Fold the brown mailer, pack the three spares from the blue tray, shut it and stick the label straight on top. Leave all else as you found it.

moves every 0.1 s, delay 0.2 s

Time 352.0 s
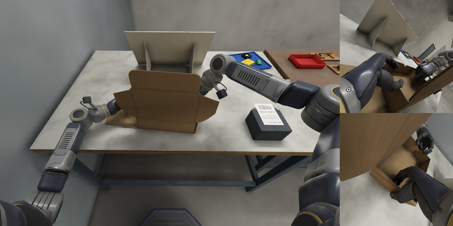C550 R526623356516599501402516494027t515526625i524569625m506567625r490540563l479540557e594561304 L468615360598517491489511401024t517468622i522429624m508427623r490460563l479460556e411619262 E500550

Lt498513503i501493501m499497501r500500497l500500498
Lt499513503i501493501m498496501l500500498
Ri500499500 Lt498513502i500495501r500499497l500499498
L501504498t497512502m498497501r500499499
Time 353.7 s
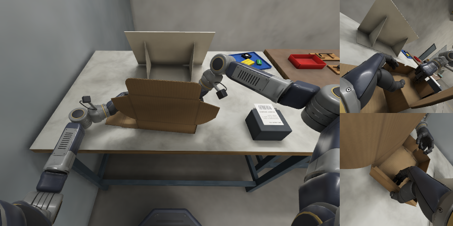C550 R526623356516599501402516494027t515526625i524570625m506568625r490541564l478540559e594561304 L468614360598517491489511401045t521481624i524420625m508421625r490459565l478460558e411619262 E500550

L503506500503499500500
L503506500503500500500
hold
hold
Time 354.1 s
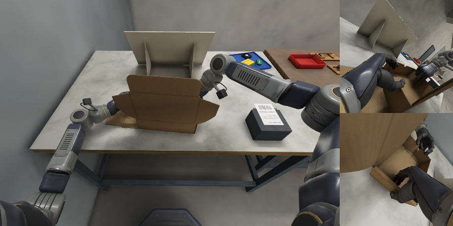C550 R526623356516599501402516494027t515526625i524570625m506568625r490541564l478540559e594561304 L468615361598517493490516402045t521480624i524420625m508421625r490459565l478460558e412620262 E500550

hold
R505499502500505498500t500504499i500498500m500499500
R509499504500509497500t501515496i499492498m500494498r500500499l501500499
R508499503500506501500t501517495i499490498m500492497r500500497l501500497
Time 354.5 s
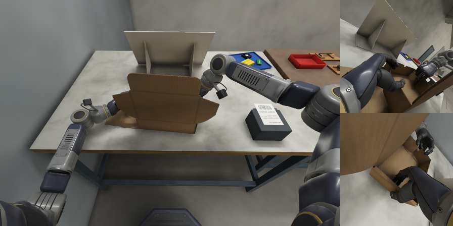C550 R526623356517599500402517495027t515526625i524570626m506568625r490541564l478540559e594561304 L468615361598517493490517402045t521480624i524420625m508421625r490459565l478460558e412620262 E500550

R504499501500502506500t501509497i499494498m500495498
R502499500500500510500t501510497i500496499m500496499
R503499500501500512500t501512497r500500498l500501499
R504499499501501512500t501514496i500497500l500501499
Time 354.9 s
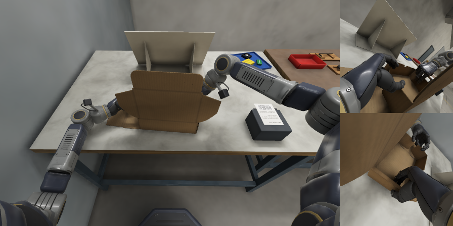C550 R528623357513599499401513502017t516532623i523564624m506563623r490542562l479540556e596562302 L468615361598517493490517402047t520482624i524420625m508419625r490459565l478460558e412620262 E500550

R504500499500501512500t500516495i499496499m500496499e510514489
R502501499500500511500t500517495i499494499m500495499r500499499l500500499
R502502500500500510500t501518494i499493499m500494499
R502502500499501508500t501520493
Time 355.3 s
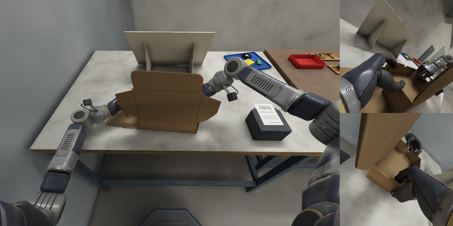C550 R528622358496600500400496502015t516532624i523563624m506562624r490543560l479541555e600568298 L468615361598517493490517402048t520482624i524420625m508419625r490459565l478460558e412620262 E500550

Rt501522492i499494498m499494498l500500499
Rt501523492i499493498m499493498r500499500
Rt501524491
Rt501525490m500495498r500499499
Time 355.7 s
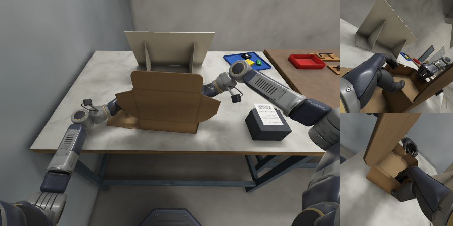C550 R529622358489599501401489502010t516533624i523560624m506558624r490543559l478540554e602572296 L468615361598517493490517402047t520482624i524420625m508419625r490459565l478460558e412620262 E500550

R499503500499501502500t502526489m500496498
Rt502527488i500495498l500501499
R500502500m500495497
R502502499499500504500t502528487r500499499 L502505499
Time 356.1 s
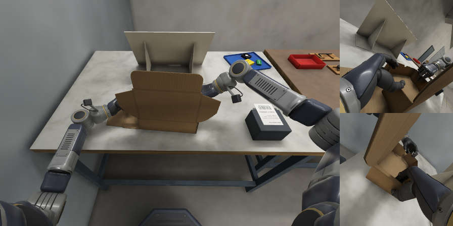C550 R529622358488599501401488502006t516535624i522557624m506556623r490544559l478540554e602572296 L468615361598517493490517402047t520482624i524420625m508419625r490459565l478460558e412620262 E500550

R504502499499499507500t502531486i499493498m500493497 L503505498
R504501499499500509500t502531485l501500499 L504505498
R504501499499501508500t502532485i498491497m499491497 L505505498
R502501499499501506500t502532484i498489496m499490496
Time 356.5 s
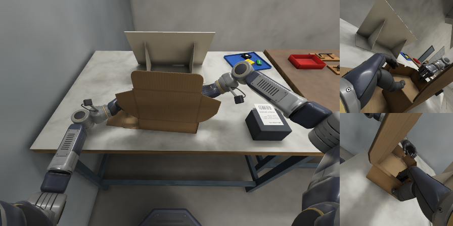C550 R530622358483599501401483500004t516537623i523557624m506556623r490544558l478541553e603574295 L468615361598517493490517402047t520482624i524420625m508419625r490459565l478460558e413620262 E500550

R502501499498501505500t502534483i498487495m499488494r500499499l500500499 L504505498
R501501499498501503500t503534482m499487494
Rt503535482
L502505499
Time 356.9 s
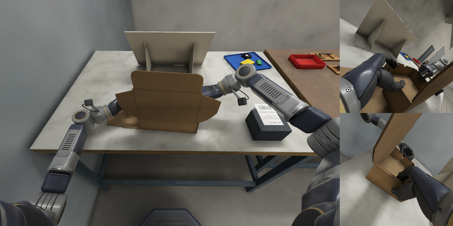C550 R530622358476597501403476501003t516538624i523557625m506556624r490545558l478541552e603578293 L469615360598517493490517402047t520482624i524420625m508420625r490459565l478460558e413620262 E500550

hold
R501502500
hold
hold
hold
